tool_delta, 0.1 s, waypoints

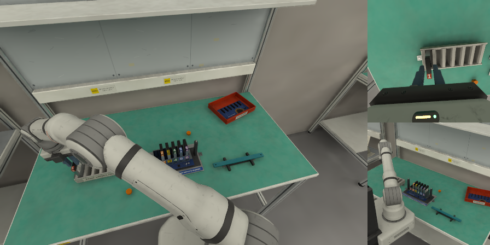R -486 666 383, 6 100 1, 97 -6 24, 22. Base. Camera 775, 0 73 68, 100 0 0

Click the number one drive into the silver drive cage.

R500500512501500500500 B500500500
